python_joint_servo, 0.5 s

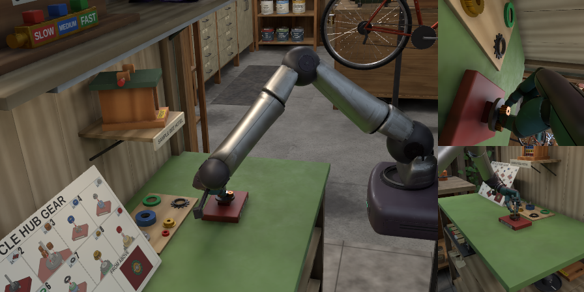R joints -8 53 31 84 99 -86 -106, 574 77 69, -27 -68 -68, 93 -37 0, 5, tips 15 30 125, 16 57 126, 7 44 68, -10 41 60, -22 40 55. Torso joints 672. Base. Camera 157 1264 770, 30 -87 -40, -95 -29 -7
arm.servo_j([-0.146, 0.927, 0.541, 1.461, 1.720, -1.509, -1.857])
arm.gripper.move(0.005)
arm.move_thumb(0.015, 0.030, 0.125)
arm.move_index(0.016, 0.057, 0.126)
arm.move_middle(0.007, 0.044, 0.068)
arm.move_ring(-0.010, 0.041, 0.060)
arm.move_little(-0.022, 0.040, 0.055)
torso.move(0.672)
base.move(0.000, 0.000, 0.000)

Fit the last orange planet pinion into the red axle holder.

arm.servo_j([-0.149, 0.943, 0.537, 1.459, 1.714, -1.503, -1.845])
arm.gripper.move(0.000)
arm.move_thumb(0.016, 0.035, 0.123)
arm.move_index(0.017, 0.051, 0.125)
arm.move_middle(0.007, 0.044, 0.067)
arm.move_little(-0.021, 0.040, 0.055)
